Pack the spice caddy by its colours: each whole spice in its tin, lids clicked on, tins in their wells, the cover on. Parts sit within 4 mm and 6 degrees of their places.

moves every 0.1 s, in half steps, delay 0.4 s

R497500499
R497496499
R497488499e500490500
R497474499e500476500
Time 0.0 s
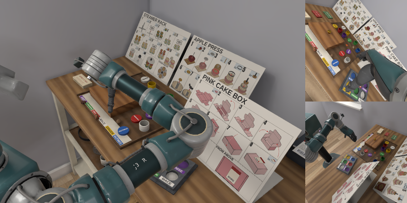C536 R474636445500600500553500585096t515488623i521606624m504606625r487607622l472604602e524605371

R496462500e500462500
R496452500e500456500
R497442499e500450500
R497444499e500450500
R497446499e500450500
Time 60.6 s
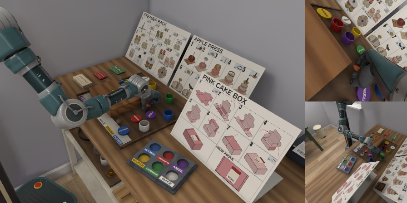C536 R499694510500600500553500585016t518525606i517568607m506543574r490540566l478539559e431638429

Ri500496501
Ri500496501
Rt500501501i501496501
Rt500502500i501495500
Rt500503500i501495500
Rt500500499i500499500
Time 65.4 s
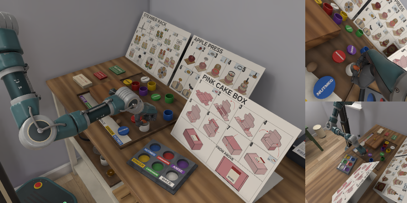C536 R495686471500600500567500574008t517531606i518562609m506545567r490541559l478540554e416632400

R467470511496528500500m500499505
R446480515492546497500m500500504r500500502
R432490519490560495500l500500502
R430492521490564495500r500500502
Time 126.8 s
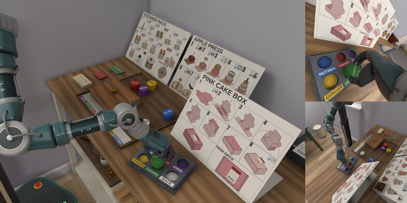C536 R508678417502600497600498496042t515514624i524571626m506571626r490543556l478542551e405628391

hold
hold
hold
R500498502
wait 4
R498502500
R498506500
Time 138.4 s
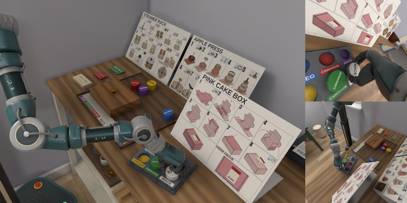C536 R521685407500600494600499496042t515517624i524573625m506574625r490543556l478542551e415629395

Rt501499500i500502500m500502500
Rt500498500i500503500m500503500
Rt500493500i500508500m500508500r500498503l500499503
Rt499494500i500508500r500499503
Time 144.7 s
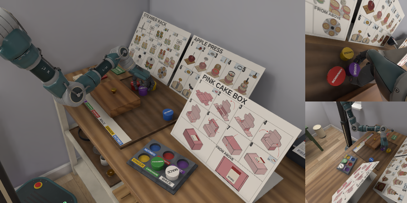C536 R491684539501600500600499496046t515515624i524576625m506576626r490540566l478539560e421644468

R498496500t502524495i499492498m500490497
R498482500r500500497l501501497e510496497
R498464496t501522495i499489498m500488497r500500497l501501497
R506438475r500500497
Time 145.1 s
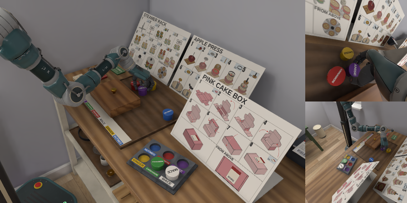C536 R491684539501600500600499496044t515515624i524574625m506574625r490540566l478539559e421644468

R513424449r500500497l500500498
R524428418
R532448397r500501497l500500498
R538470383
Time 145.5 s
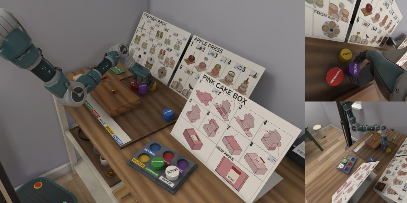C536 R492680538501600500600499496042t516518624i524574625m506574625r490540561l479540555e422644467

R536486379
R536496377r499501499l500501499
R538498377e505488408
R538498379
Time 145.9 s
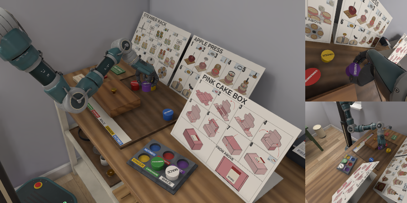C536 R498667518501600500600499496042t516517624i524574625m506574625r490540558l479540553e426644453

R538496379t500522496r500501499l500501499
R536496379
R538496377
R538498377
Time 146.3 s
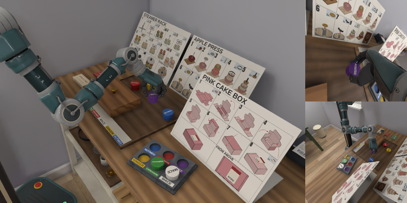C536 R506667493501600500600499496042t516517624i524574625m506574625r490541557l478541552e427642435

R538498377
R538498379
R538496379
R538498379
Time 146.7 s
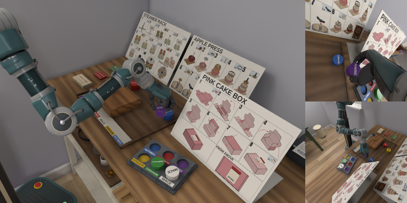C536 R514666469501600500600499496042t514517624i524574625m506574625r490542556l478542551e425639420

R536500379
R535508383
R533514393
R524514420
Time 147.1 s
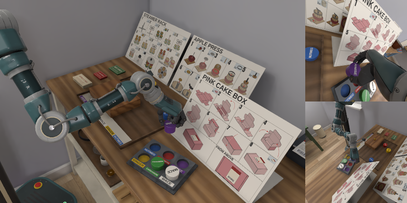C536 R522666447501600500600499496042t514517624i524574625m506574625r490542556l478542551e424636412

R513512449
R506504478
R501500494
Rt502522495r500501500
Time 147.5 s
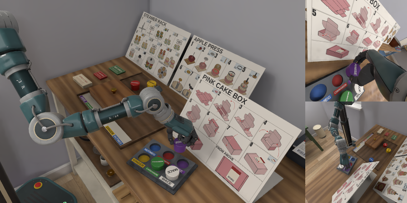C536 R529669423501600500600499496042t514517624i524574625m506574625r490542556l478542551e424630404

hold
hold
R498510502
R500522504
R502538504
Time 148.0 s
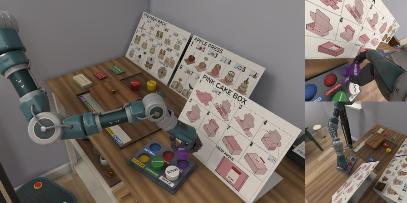C536 R530670420501600500600499496042t514517624i524574625m506574625r490542556l478542551e424630403

R503544506
R502540504
R500528502
R498512500
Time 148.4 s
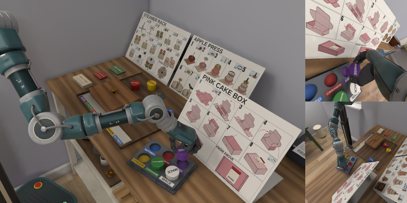C536 R530672420501600500600499496042t515517624i524574625m506574625r490543556l478542551e424630404

hold
hold
hold
R498500500
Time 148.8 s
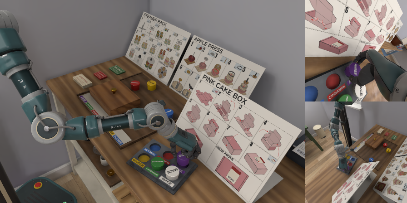C536 R532680421501600500600499496042t515517624i524574625m506574625r490543556l478541551e425632406

R498506500
R498512500
R498516500
R498516500
R498510502
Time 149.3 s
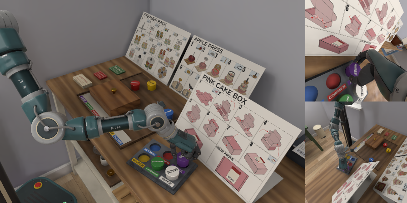C536 R531681421501600500600499496042t515517624i524574625m506574625r490543556l478542551e424632407

R498504502
hold
hold
Rt503522495
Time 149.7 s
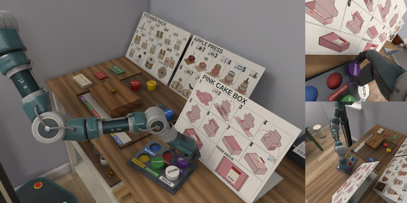C536 R531685421501600500600499496042t515517624i524574625m506574625r490543556l478541551e424633408

Rt501511498i499495499m500494498
Rt499500500i500499500m500499500
R498496500t499499500i500501500m500501500
Rt499499500i500502500m500502500
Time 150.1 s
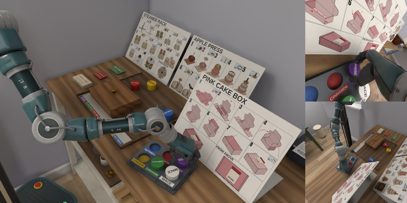C536 R531685421501600500600499496042t515517624i524574625m506574625r490543556l478541551e424633408

Rt500499500i500502500m500502500
Rt500498500i500503500m500503500
Rt500493500i500508500m500508500r500499502l500499503
Rt500494500m500508500r500498506
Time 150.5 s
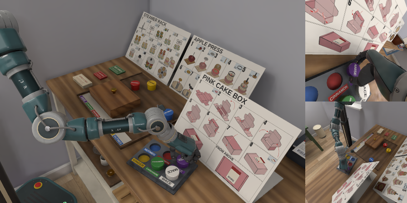C536 R531685421501600500600499496046t515514624i524575625m506576626r490543556l478541551e424633408

Rt500497500r500500505l501498506
Ri499502500r500499503
Rr500500502l500500503
Rr500500502l500500502
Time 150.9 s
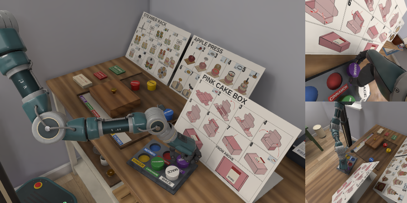C536 R531685421501600500600499496059t515509624i524583625m506583626r490541559l478541553e424633408

R496488502r500500502e505492492
R496474504r500500502
R480466520500498500500l501500501
R453468550r500500502
R428476579500496500500r500499501
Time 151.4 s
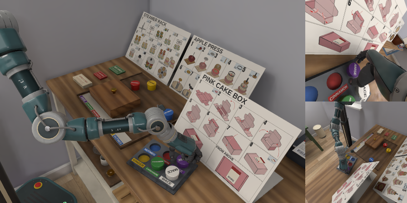C536 R531685421501600500600499496061t514509624i523584625m506585626r490541563l478539558e424632407

R418482595r500499501
R429488606500496502500
R451488616500496502500
R468486625500494500500
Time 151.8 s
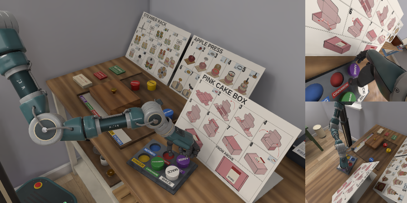C536 R526679427501600500600499497061t514509624i523584625m506585626r490541565l479539559e419635406

R474484628500494500500
R484484627
R500484625502496502500
R521484619502496500500
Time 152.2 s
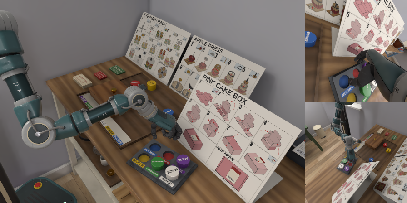C536 R514676448501600500600499500061t514509624i523584625m506585626r490540566l479539559e415640412

R540486610500496500500
R544488589500496500500
R534492562
R517494532
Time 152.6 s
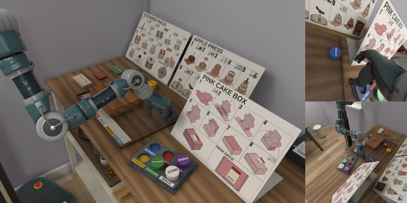C536 R512673474501600500600499503061t515509624i523584625m506585626r490540566l479539559e423643426

R505496513
hold
hold
R496512498
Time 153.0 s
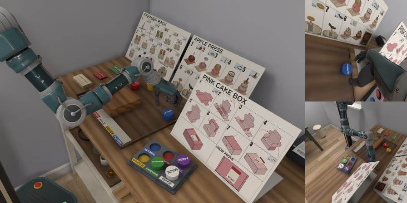C536 R520671490500600499600500505061t515509624i523584625m506585626r490540566l479539559e430640437

R496528498
R496548496
R496556496
R496552496
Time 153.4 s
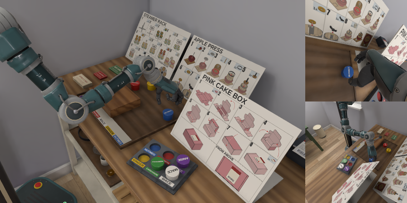C536 R521671491501600500600499505061t515509624i523584625m506585626r490540566l479539559e431640439

R496536498e496502496
R498518498
hold
hold
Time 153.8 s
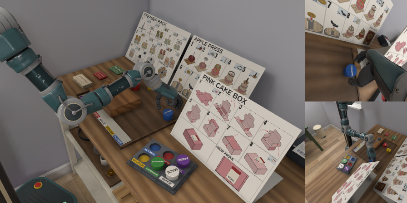C536 R520679491501600500600499505061t515509624i523584625m506585626r490540566l479539559e429642439

hold
hold
Rt500503500i500497500m500497500
Rt500505500i500495500m500495500
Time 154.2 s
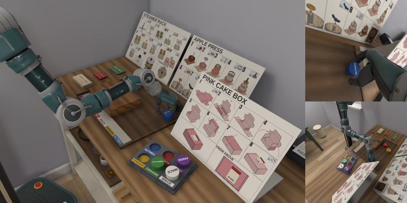C536 R520684490501600500600499505061t515509624i523584625m506585626r490540566l479539559e429642438

Ri500495500m500495500
Rt500504500i500495500m500495500
Rt500504500i500495500m500494500
Rt500504500i500495500m500494500
Rt500504500i500495500m500494500
Rt501500500i501500500m500499500
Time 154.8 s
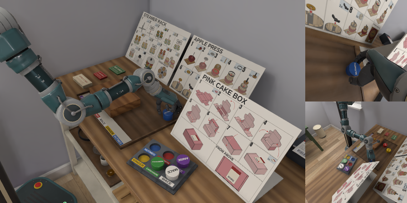C536 R520684490501600500600499505051t515514624i523579625m506579626r490540566l479539559e429642438

Rt501509499i500498500m500496499r500500499
Rt501517497i499494499m500493497r500500497l500500497
R496496500t501523495i499490498m500490496
R496484500t501521496i499490498m500489497r500500497
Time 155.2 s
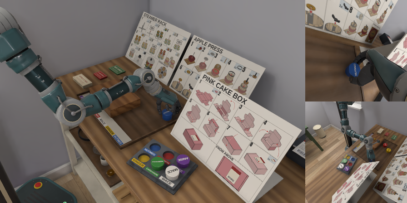C536 R520684490501600500600499505045t515515625i523575625m506575626r490540566l479539559e429642438

R496468498t501522496i499488498m500488497r500500497l501501498
R492444481r500500497l501501498
R486430460r500500497l500501498
R478428434
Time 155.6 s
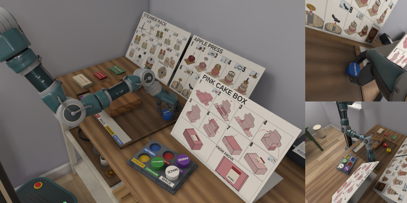C536 R520684490501600500600499505042t515518624i524574625m506575625r490540563l479539557e429642438

R472438415r500501497l500500498
R466462400
R462484392t502522495l500501498
R463498388
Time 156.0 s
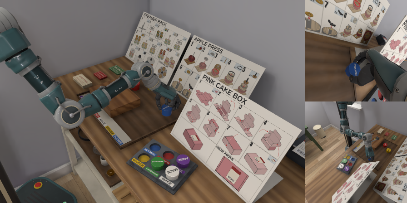C536 R519673485501600500600499505042t515517624i524574625m506574625r490540560l479540554e429641434

R464500390r499501499l500501499
R466510396
R469518407
R477518431r500501499l500500499
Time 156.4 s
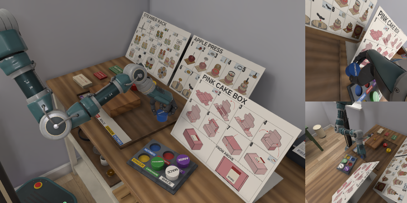C536 R512667462501600500600499505042t515517624i524574625m506574625r490541557l478541552e419640416

R484512456
R492506481
R497502494
hold
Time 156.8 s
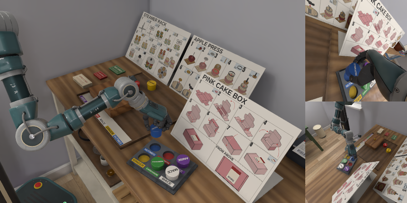C536 R506670443501600500600499505042t515517624i524574625m506574625r490542556l478542551e408639405

hold
hold
hold
hold
hold
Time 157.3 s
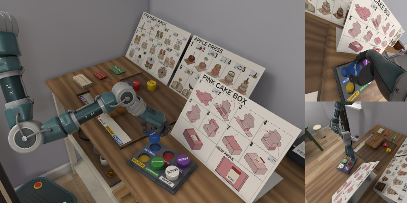C536 R505671441501600500600499505042t515517624i524574625m506574625r490542556l478542551e406639404

R500508504
R502520504
R502536504
R502542502
R500540502
R498528502e498500500
R498512502e500498496
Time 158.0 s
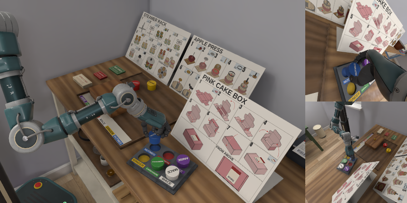C536 R506674441501600500600499505042t515517624i524574625m506574625r490542556l478542551e406640405

hold
hold
hold
R498500500
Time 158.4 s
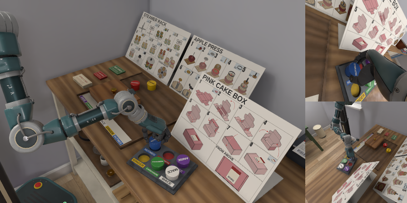C536 R506681441501600500600499505042t515517624i524574625m506574625r490542556l478542551e405640406

R498502498
R498506498
R498512500
R498518502
R498520502
hold
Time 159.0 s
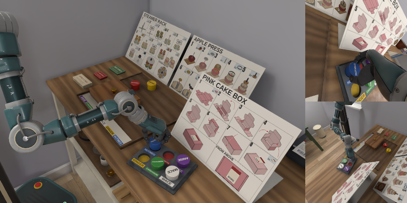C536 R506681441501600500600499505042t515517624i524574625m506574625r490542556l478542551e405641406

R498504500
hold
hold
Rt501517497i499492498m500492498
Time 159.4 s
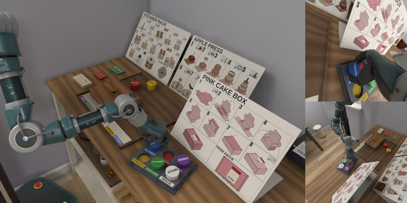C536 R506684441501600500600499505042t515517624i524574625m506574625r490542556l478542551e405641406

Rt500506499i500497499m500497499
Rt500499500i500501500m500501500
R500498500t500499500i500501500m500501500
Rt500499500i500502500m500502500
Rt500498500i500502500m500502500
Rt500495500i500506500m500505500r500499502l500499501
Rt500493500i499509500m500508500r500497503
Rt500495500r500499506l500499504
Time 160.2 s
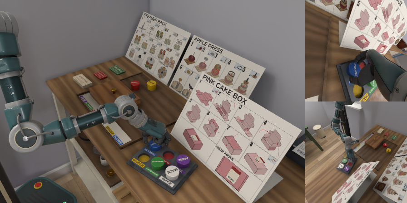C536 R506685441501600500600499505046t515515624i525575625m506576625r490542556l478542551e405641407

Rr500499504l501499503
Ri500501500r500500503l501499506
Rr500500502l501499504
R498496502t500501500r500500502l501499504
R498484504r500500502l500500502
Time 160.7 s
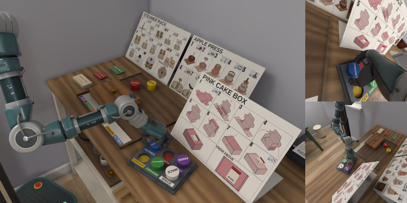C536 R506685441501600500600499505061t515508624i524585625m506584625r490540560l478540553e405641407

R495470510500498500500r500500502
R488466541500494500500r500500502
R481472576500488500500
R473482608500486500500
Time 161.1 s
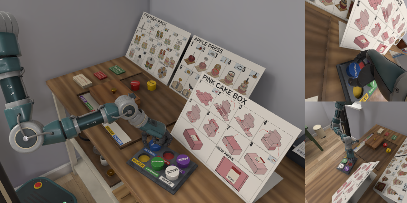C536 R506684441501600500600499505062t515508624i524585625m506585625r490540564l479539559e405641406

R472488618500484500500
R470492622500484500500
R472490620500484500500
R470492622500484500500
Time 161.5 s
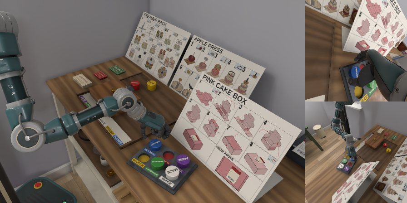C536 R504679451501600500599499510061t515509624i524585625m506585625r490540566l478539559e407642410

R470490622500482500500
R470490622502482500500
R470490620502484500500
R470492620500484500500
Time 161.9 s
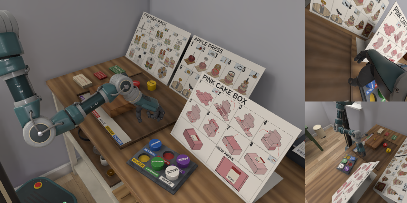C536 R498677475501600500598499521061t515509624i524585625m506585625r490540566l478539559e411646420

R470490620500484500500
R470490620500482500500
R470490618502484500500
R470490618502484500500
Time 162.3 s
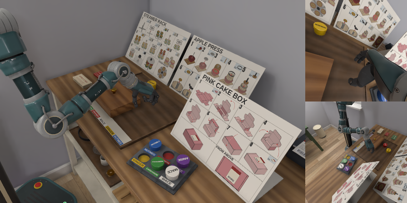C536 R493675500501600500595499532061t515509624i524585625m506585625r490540566l478539559e416648433

R470490618502484500500
R471490614500484500500
R474490604500484500500
R480492578500488500500
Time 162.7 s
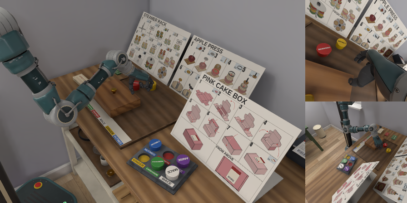C536 R487673524501600500590499543061t515509624i524585625m506585625r490540566l478539559e419648450

R485494551
R492496523502498500500
hold
hold
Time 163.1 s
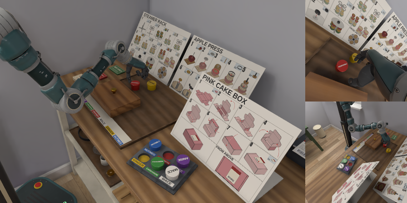C536 R483672544501600500586500552061t515509624i524585625m506585625r490540566l478539559e421646462

hold
hold
hold
hold
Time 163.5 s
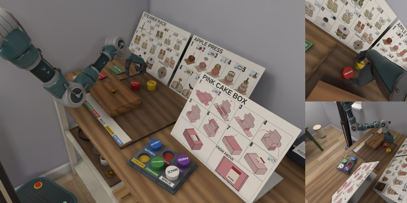C536 R481671551500600500584500554061t515509624i524585625m506585625r490540566l478539559e421645467

R496498498
hold
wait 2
R496512498
R494526495
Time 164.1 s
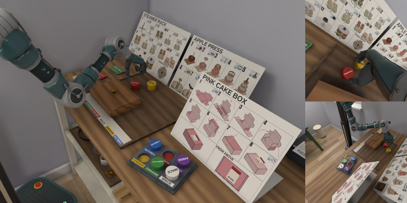C536 R481671551500600501584499554061t515509624i524585625m506585625r490540566l478539559e421645467

R492546495
R494552495
R494550495
R496534498
R496516500
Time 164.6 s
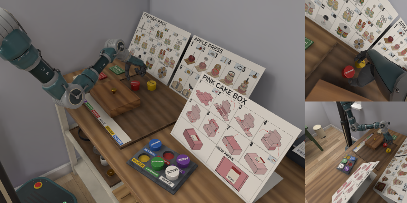C536 R481674551500600500584499554061t515509624i524585625m506585625r490540566l478539559e421645466

hold
hold
R498498500
hold
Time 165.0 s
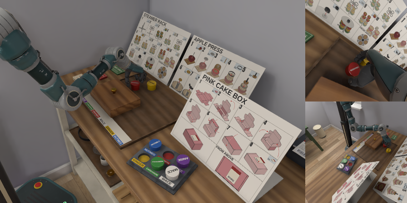C536 R480683550500600500584500554061t515509624i524585625m506585625r490540566l478539559e418647464

Rt500505500i500494500m500495500
hold
Rt500505500i500495500m500495500
Rt500504500i500495500m500495500
Rt500504500i500495500m500495500
Rt500504500i500495500m500495500
Rt500499500i500499500m500495500
